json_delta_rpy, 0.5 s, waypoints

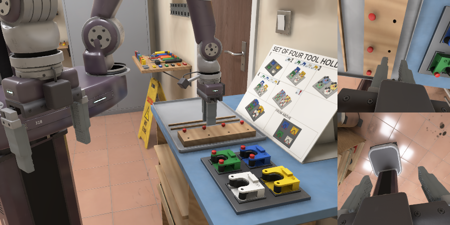R 312 -159 230, 0 0 -100, 0 -100 0, 94. L 306 364 87, 1 -1 -100, 76 -65 1, 24. Base. Camera 706 -377 444, -56 74 -37, 81 59 -4

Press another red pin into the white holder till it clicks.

{"right": {"position": {"x": -0.2, "y": 0.4, "z": 0.1}, "rotation": {"roll": -0.1, "pitch": -0.1, "yaw": 0.0}}, "left": {"position": {"x": -39.0, "y": 42.4, "z": -23.7}, "rotation": {"roll": 0.4, "pitch": 0.0, "yaw": 0.0}}}
